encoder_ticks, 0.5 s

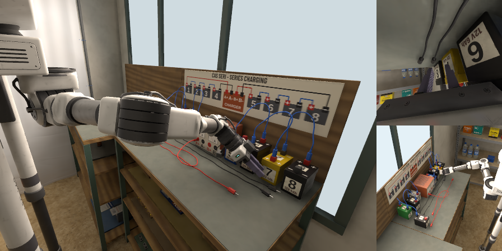R joints 75 96 -107 100 41 -74 -81, 783 -376 55, 39 -66 -64, 86 51 0, 28. Torso joints 656. Base. Camera 236 -636 410, 59 74 -33, 79 -61 4
2897,3141,835,3187,2515,1206,1130,28,656,0,0,2048

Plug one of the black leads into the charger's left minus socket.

2895,3110,798,3108,2488,1279,1111,28,656,0,0,2048
